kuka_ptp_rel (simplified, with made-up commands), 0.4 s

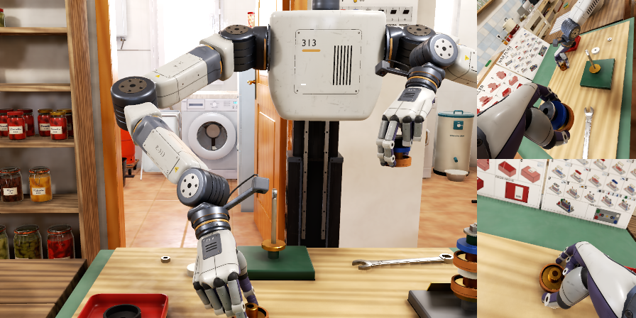R joints 63 41 -91 78 47 -27 74, 659 -176 28, 5 42 -91, 99 -10 0, 43, tips 15 7 125, 15 86 126, 6 43 74, -10 40 66, -21 39 60. L joints 59 53 -60 138 58 -77 38, 408 106 235, 0 0 -100, -76 66 0, 51, tips 15 -13 124, 24 -79 126, 6 -79 126, -10 -43 56, -22 -42 51. Torso joints 730. Base. Camera 1378 -158 423, -98 -5 -20, -5 100 0

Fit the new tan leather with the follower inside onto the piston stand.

R: GRIP(33.8)
R: SET_thumb({thumb_x 0.0, thumb_y 4.6, thumb_z 0.0})
R: SET_index({index_x 0.0, index_y -7.3, index_z 0.0})
L: GRIP(36.5)
